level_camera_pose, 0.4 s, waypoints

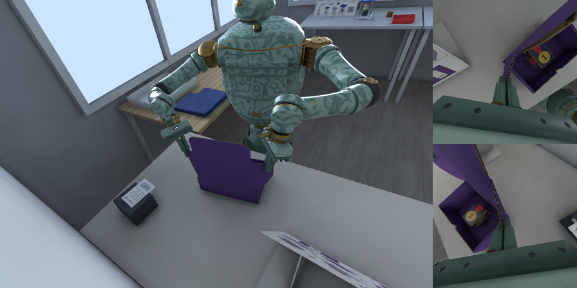R -197 558 608, 34 76 -55, -86 1 -51, 2. L 84 540 482, -26 97 -5, -20 -1 98, 2. Base. Camera 1508, -10 65 75, 99 15 0
R451639402534576445414501449002 L521635371474597495480499598002 B500500500

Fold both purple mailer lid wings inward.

R455640404516577438403501477000 L520635374477597488452500588000
